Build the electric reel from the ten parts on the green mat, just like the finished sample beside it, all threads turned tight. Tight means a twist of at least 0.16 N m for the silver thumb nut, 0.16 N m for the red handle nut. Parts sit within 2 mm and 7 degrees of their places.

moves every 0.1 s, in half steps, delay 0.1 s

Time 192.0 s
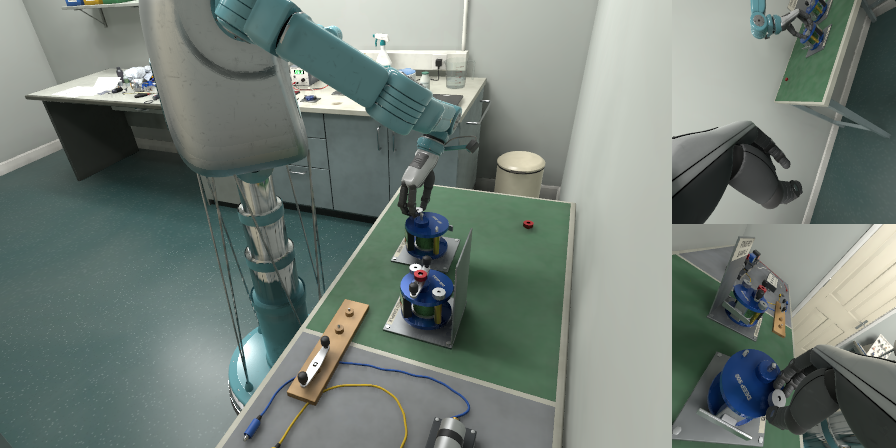C533 R534641481500600500424500435021t515527624i524563625m506562625e520563446 L516613627525594524431500572011t516472624i516435625m506457574e422547650

R500500500500510500500t502519495i499495498m500494497
R500500500500520500500t503527491i498489496m500489495
R498500498500546500500t503526490i498488496m499489495
R498500498500570500500t503526490m499488495
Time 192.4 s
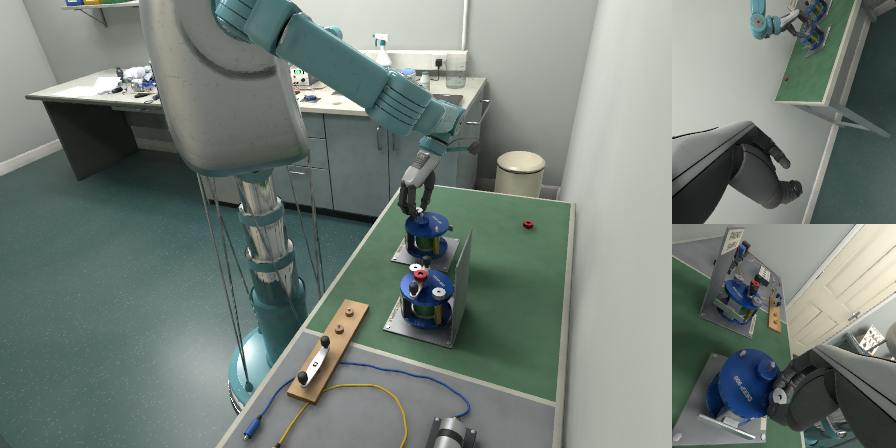C533 R534641482500600500417500445015t515531624i524562625m507561624e519564446 L516613627525594524431500572011t516472624i516435625m506457574e422547650

R498500498500580500500m499489495
R498500500500578500500
R498500500500550500500
R498500500500520500500
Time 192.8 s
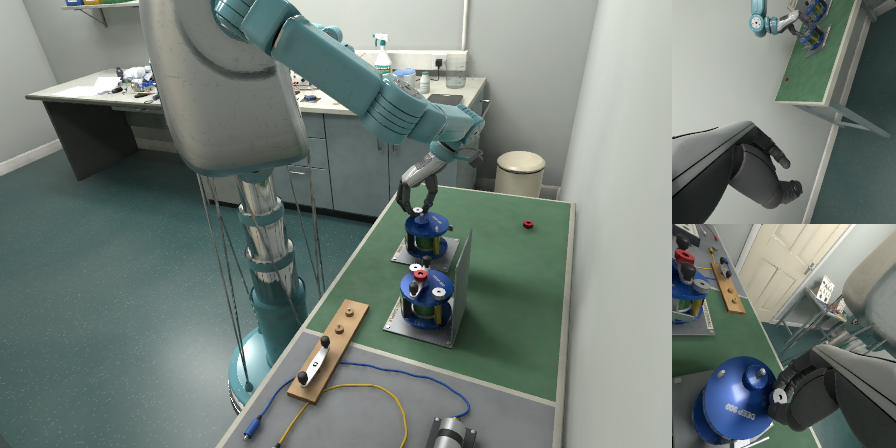C533 R534641482500600500400500495014t514532624i523561625m505561624e516565440 L516613627525594524431500572011t516472624i516435625m506457574e422547650

R498500500
hold
R498500500500504502500
R498500500500526500500
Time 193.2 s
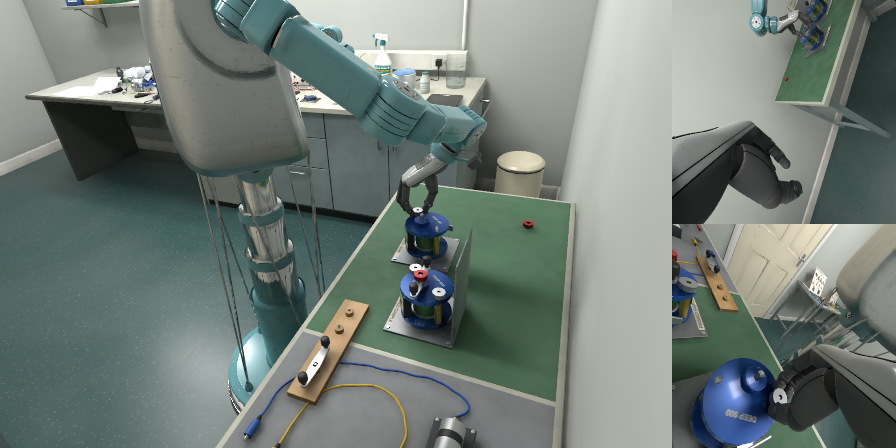C533 R534641482500600500400500500014t514532624i523561625m505561624e516565439 L516613627525594524431500572011t516472624i516435625m506457574e422547650

R498500500500548500500e489496469
R498500500500560500500
R498500500500560500500
R498500500500538500500
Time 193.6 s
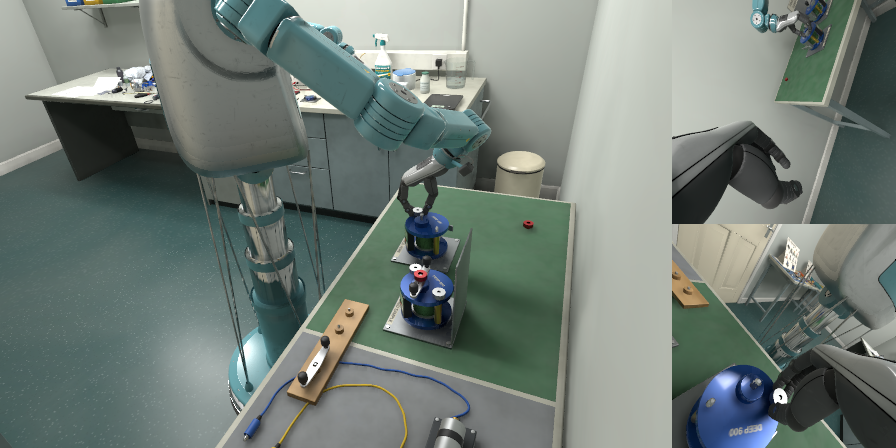C533 R534641481500600499406500533014t513532624i523561625m505561624e514565434 L516613627525594524431500572011t516472624i516435625m506457574e422547650

R498500500500516500500t506526490
hold
hold
R498500500502526500500
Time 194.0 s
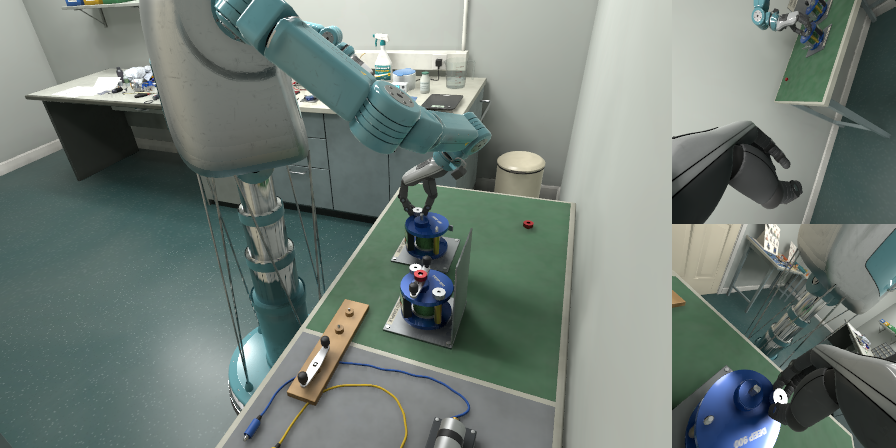C533 R534641481500600499410500544014t513532624i523561625m505561624e512564431 L516613627525594524431500572011t516472624i516435625m506457574e422547650

R500500500502550500500
R500500500500562500500
R500500502500560500500
R500500502500538500500
